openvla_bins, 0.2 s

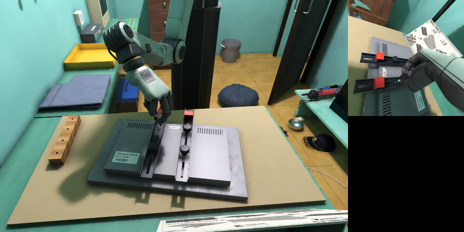R -54 -6 729, 1 78 62, 74 41 -53, 18, tips 19 38 148, 30 75 149, 8 75 150, -13 51 67. Base. Camera 595, -1 -78 -62

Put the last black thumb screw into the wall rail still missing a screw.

128 129 130 129 128 127 7 128 128 128 128 128 128 128 128 128 128 128 128 128 128 128
